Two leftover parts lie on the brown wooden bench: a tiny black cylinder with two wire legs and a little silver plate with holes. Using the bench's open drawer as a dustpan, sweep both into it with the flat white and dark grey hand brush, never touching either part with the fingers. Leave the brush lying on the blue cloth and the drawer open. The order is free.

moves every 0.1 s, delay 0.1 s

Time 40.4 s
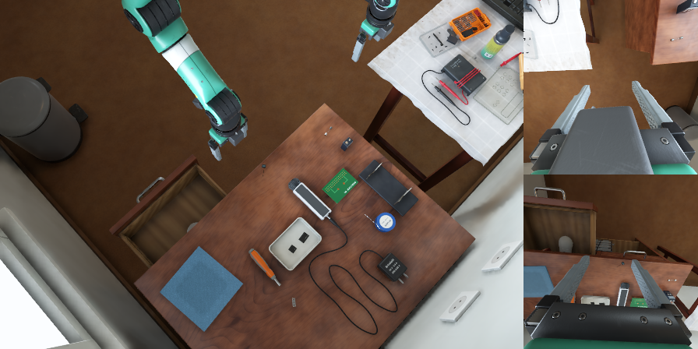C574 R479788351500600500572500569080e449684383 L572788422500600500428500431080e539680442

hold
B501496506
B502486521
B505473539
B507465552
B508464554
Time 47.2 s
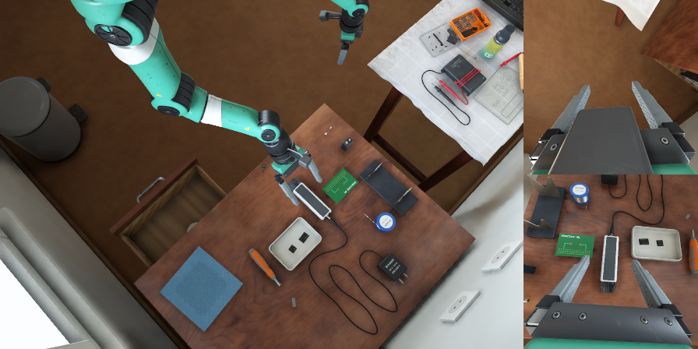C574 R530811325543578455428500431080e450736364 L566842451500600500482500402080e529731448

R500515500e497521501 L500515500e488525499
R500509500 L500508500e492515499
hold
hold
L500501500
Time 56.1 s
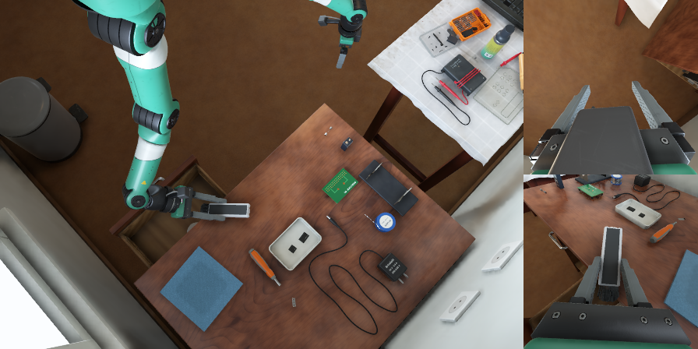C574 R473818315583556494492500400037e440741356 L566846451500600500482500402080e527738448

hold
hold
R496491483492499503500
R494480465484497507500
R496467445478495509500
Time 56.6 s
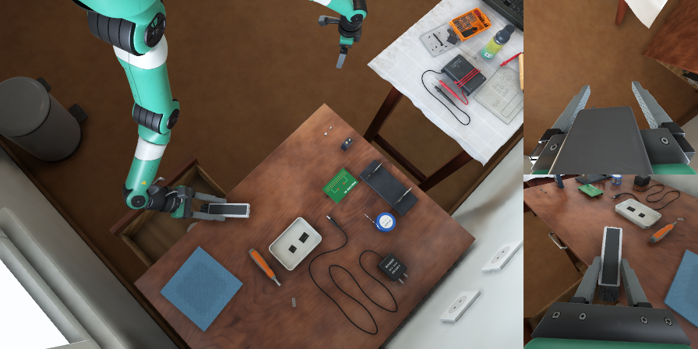C574 R472817313582557492493496400037e441741357 L566846451500600500482500402080e527738448

R503459435478494508500
R519457432484494504500
R533458433490493500500
R548460438496493496500
R557461443500494494500
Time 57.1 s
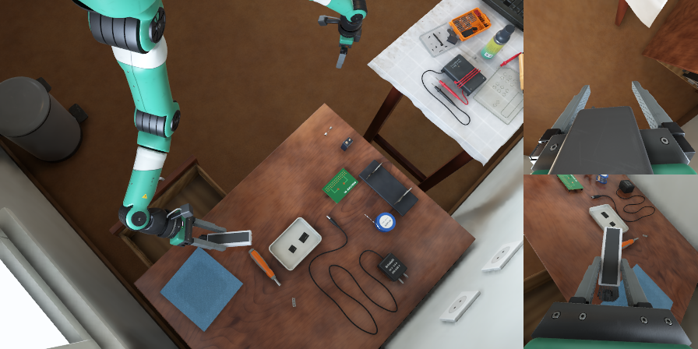C574 R477801287578561485503473404037e441739347 L566846451500600500482500402080e527738448

R563461450502496494500
R567461455503498493500
R570460460504501493500
R572459464505503492500
R573458466507506491500
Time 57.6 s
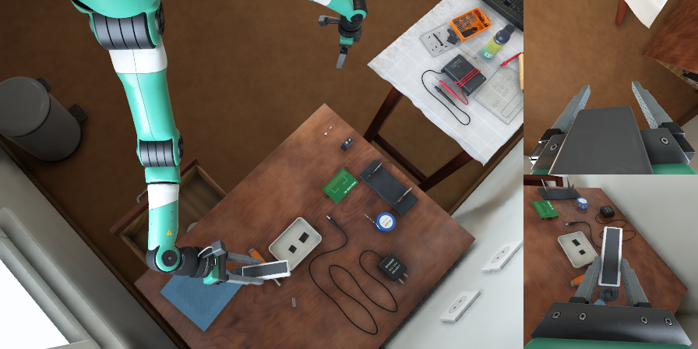C574 R503785267583555490505475403037e448732328 L566846451500600500482500402080e527738448

R573458468509509490500
R571459467511513489500
R566461466513517489500
R553468467513519489500
R538476470512519491500
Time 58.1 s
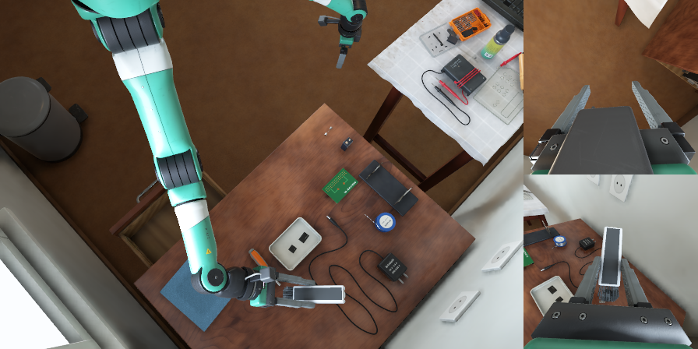C574 R532768253588544484488489401037e460722317 L566846451500600500482500402080e527738448

R521487480509514494500
R509494489
hold
hold
hold
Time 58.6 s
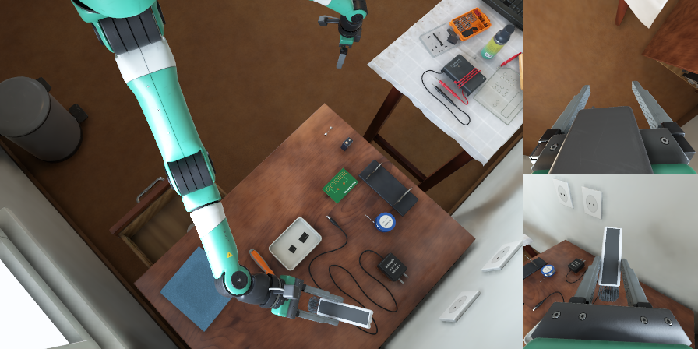C574 R540763247588540475473500404037e463720316 L566846451500600500482500402080e527738448

R500501500
hold
R500502500 L500501500
R500505500e500505499 L500505500e499505500
R500511500e500511500 L500511500e499512500
R500518500e500519500 L500518500e498520500
R500525500e500523499 L500525500e501524500
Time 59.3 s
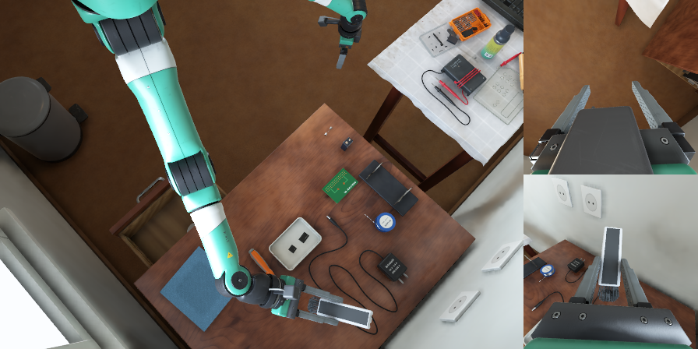C574 R540766247588540475473500404037e463723315 L566848451500600500482500402080e527740448

R500531500e500525498 L500531500e507524500
R500533500e501525497 L500533500e511524501
R500531499e500525498 L500531500e508525501
R500528499e500526499 L500529500e504526500
R500527499e500527499 L500528500e501527500
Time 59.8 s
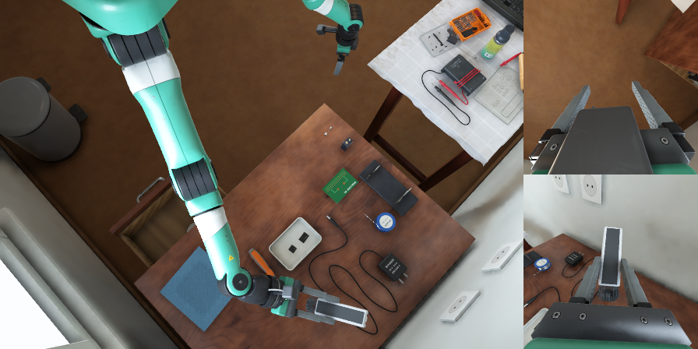C574 R540778247588540475473500404037e464733315 L566860451500600500482500402080e530750448

R500528500e500527500 L500528500e502527500
R500529500e500527499 L500529500e504526500
R500527500e500528500 L501527500e499528500
R500527500e500528500 L500527500e498529500
R500527500e500528500 L500527500e499528500
